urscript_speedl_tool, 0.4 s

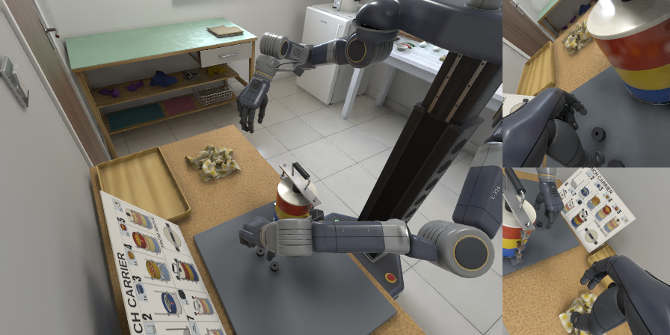R 21 480 708, 0 100 0, -57 0 -82, 44, tips 16 17 125, 24 76 126, 6 77 126, -10 40 66, -22 39 59. L 39 651 376, 0 100 0, 57 0 -82, 43, tips 15 -7 125, 15 -86 126, 6 -43 74, -10 -40 66, -21 -39 60. Base. Camera 707, 1 69 72, 100 -2 0

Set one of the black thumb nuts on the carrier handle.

speedl(in_tool([0.000, 0.000, 0.000, 0.00, 0.00, 0.00]), a=5) # right
rq_move(137) # right
set_thumb([0.000, 0.000, 0.000]) # right
set_index([0.000, 0.000, 0.000]) # right
set_middle([0.000, 0.000, 0.000]) # right
set_ring([0.000, 0.000, 0.000]) # right
set_little([0.000, 0.000, 0.000]) # right
speedl(in_tool([-0.001, 0.001, 0.044, 0.00, 0.00, 0.00]), a=5) # left
rq_move(160) # left
set_thumb([0.000, -0.005, 0.000]) # left
set_index([0.000, 0.014, 0.000]) # left
set_middle([0.000, 0.000, 0.000]) # left
set_ring([0.000, 0.000, 0.000]) # left
set_little([0.000, 0.000, 0.000]) # left
set_base([0.000, 0.000, 0.000])
